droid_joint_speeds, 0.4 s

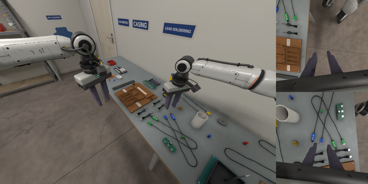R joints 91 37 -94 88 91 -87 34, 512 -193 135, -1 0 -100, -29 96 0, 36. L joints 107 38 -100 97 -76 90 -69, 473 173 224, 0 0 -100, -80 59 0, 36. Torso joints 383. Base. Head 0 41. Camera 154 0 559, 75 0 -66, 0 -100 0

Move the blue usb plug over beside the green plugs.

[-0.20, -0.07, -0.05, -0.13, -0.14, 0.18, -0.05, 0.72, 0.00, 0.00, 0.00, 0.00, 0.00, 0.00, 0.00, 0.72, 0.001, 0.000, 0.000, 0.000, 0.00, 0.00]
